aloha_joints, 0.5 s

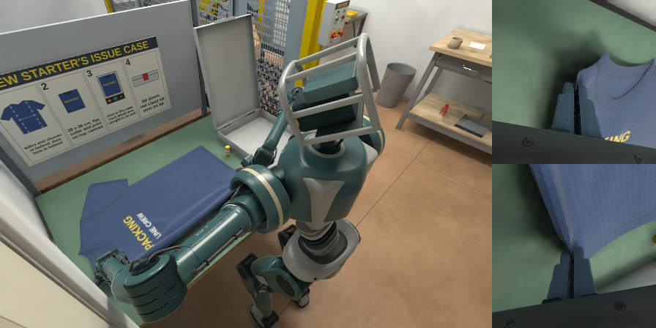R joints 90 9 -113 121 -127 80 23, 347 14 58, 42 4 -91, 90 13 42, 3. L joints 46 116 -89 106 89 -23 93, 259 627 58, 39 17 -90, 90 12 42, 4. Torso joints 386. Base. Camera -257 502 907, 56 -44 -70, -61 -79 2
[0.812, 2.029, -1.559, 1.845, 1.560, -0.404, 1.630, 0.03, 1.567, 0.155, -1.977, 2.115, -2.211, 1.392, 0.401, 0.03, 0.386, 0.000, 0.000, 0.000]

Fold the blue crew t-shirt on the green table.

[0.828, 2.071, -1.704, 1.879, 1.537, -0.275, 1.608, 0.00, 1.499, 0.107, -2.037, 2.182, -2.306, 1.459, 0.530, 0.00, 0.386, 0.000, 0.000, 0.000]
